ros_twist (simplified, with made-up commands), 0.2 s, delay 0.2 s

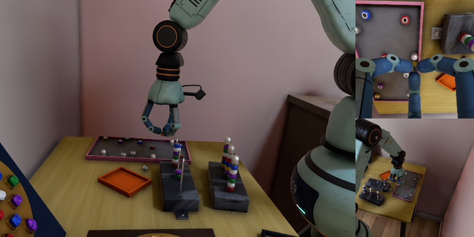R 421 -57 903, 0 -1 -100, 34 94 0, 10, tips 0 -13 132, 11 6 133, -11 6 133. Base. Camera 344 600 1150, 6 -95 -29, -99 -9 9

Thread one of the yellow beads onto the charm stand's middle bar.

twist: {linear: {x: -0.079, y: 0.180, z: 0.078}, angular: {x: -0.01, y: 0.01, z: 0.02}}
gripper: {position: 0.006}
thumb: {thumb_x: 0.000, thumb_y: 0.000, thumb_z: 0.000}
index: {index_x: 0.000, index_y: 0.000, index_z: 0.000}
middle: {middle_x: 0.000, middle_y: 0.000, middle_z: 0.000}
cmd_vel: {linear: {x: 0.000, y: 0.000}, angular: {z: 0.00}}
